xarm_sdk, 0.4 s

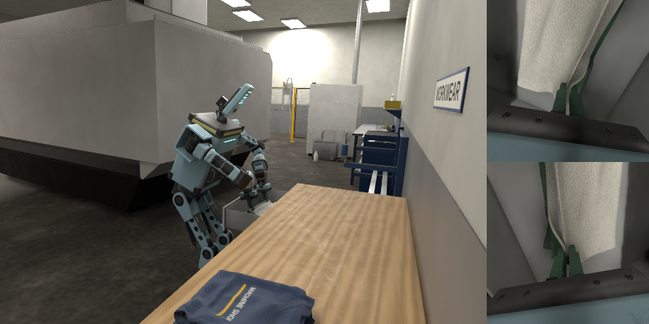R 280 93 710, 25 0 -97, 97 0 25, 7. L 308 313 706, 27 1 -96, -96 1 -27, 7. Base. Camera 988 -1770 1449, -38 90 -20, 92 39 2
right.set_servo_cartesian([280.5, 92.9, 710.2, 165.2, 0.1, 90.1])
right.set_gripper_position(55)
left.set_servo_cartesian([307.6, 313.4, 705.8, -164.4, 0.7, -90.3])
left.set_gripper_position(57)
base.move(0.0, 0.0, 0.0)

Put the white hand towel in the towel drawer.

right.set_servo_cartesian([276.8, 92.4, 704.6, 164.4, 0.1, 90.1])
right.set_gripper_position(33)
left.set_servo_cartesian([302.5, 313.7, 699.8, -163.5, 0.7, -90.4])
left.set_gripper_position(54)
base.move(0.0, 0.2, 0.0)
